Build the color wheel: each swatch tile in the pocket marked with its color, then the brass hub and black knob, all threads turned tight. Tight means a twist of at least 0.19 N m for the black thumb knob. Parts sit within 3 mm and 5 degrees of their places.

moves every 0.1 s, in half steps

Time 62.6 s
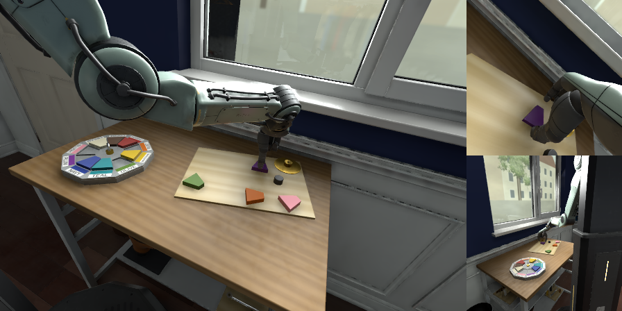C533 R535598397500600500522500598045t520512649i519600650m508553589r486548579e460523325

R500526500t500506500i501496500
R500528500i500496500
R500522500t500505500i500495500
R500512500t500504500i500495500
Rt500504500i500495500
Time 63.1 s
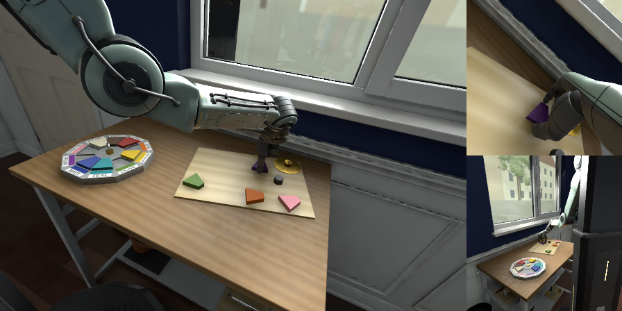C533 R535604397500600500522500598035t520519649i520593650m508553589r486548579e462522326

Rt500504500i500495500
Rt500503500i500495500
Rt500504500i500499500
Ri500496499m500500499
Rt501508499i501491499m500500496r500501497
Rt501511498i502486498r500500496
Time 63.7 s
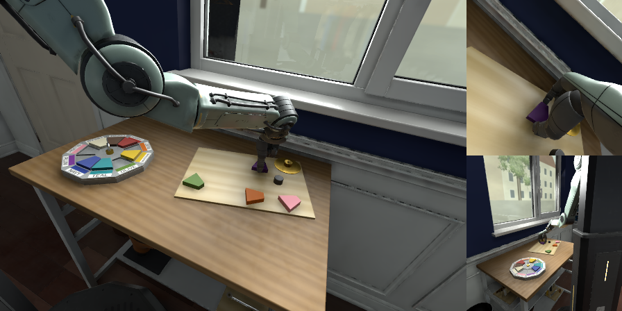C533 R535604397500600500522500598031t519522649i520590650m508553589r486548579e462522326

Rt501512498m500500496
Rt500514498i501486498m500500496r500500497
R500498500t501514498m500500496r500500497
R500488500m500500496r500500497
R499474498m500500496r500501497
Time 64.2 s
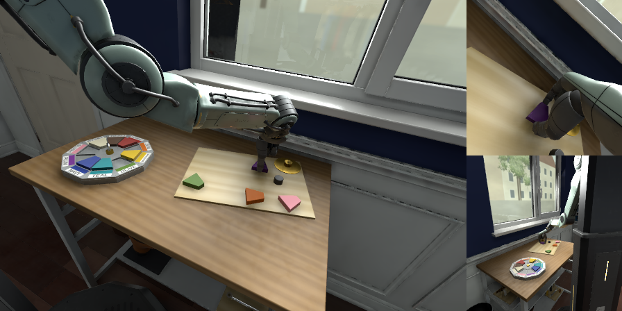C533 R535603397500600500522500598029t519522649i519588650m508553581r486548573e461523326

R497450499m500500496r500501497
R491432499500502500500
R471440498500506500500m500501497r500501497
R447464496498510501500
R421484495498512501500
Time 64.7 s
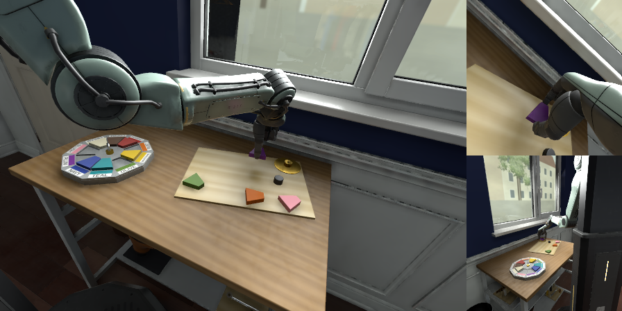C533 R529589397500600500526500596030t520522649i519588650m508554576r486550569e452527322

R404496495500514500500r500502499
R395502494501516502500
R393502493501516502500
R395502492500516500500
R395502492500516500500
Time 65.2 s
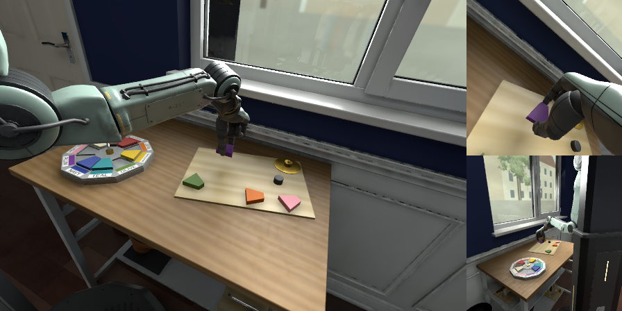C533 R501588395501600500541500591030t520522649i519588650m508554576r486552568e428534309

R395500494501516502500
R397500493501516502500
R397502491501516502500
R397502491501516502500
R402500494501516502500
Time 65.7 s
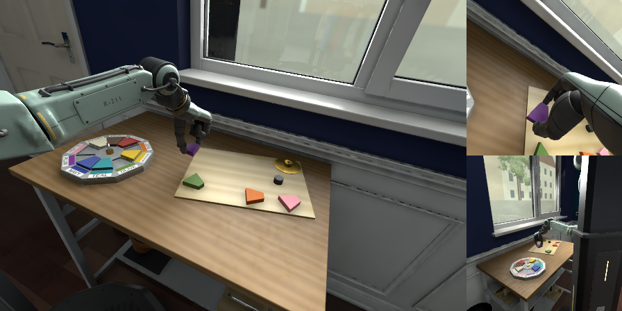C533 R472588392501600500555499584030t520522649i519588650m508554576r486552568e413534292

R406500494501514502500
R412502494499512503500
R415502495499512503500
R417500495501514502500
R419500494501514502500
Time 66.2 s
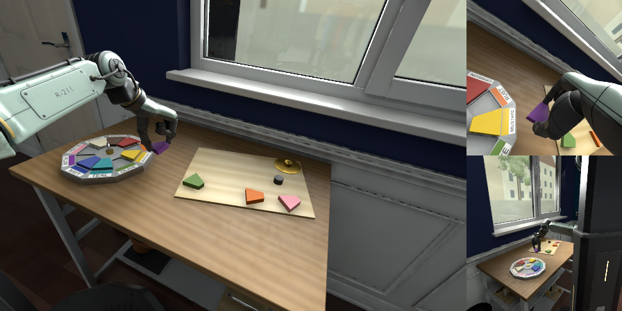C533 R448588391501600500565499576030t520522649i519588650m508554576r486552568e415532280

R419500494501512502500
R419500496499512503500
R419500496499512503500
R419502496499512503500
R417502495499514503500
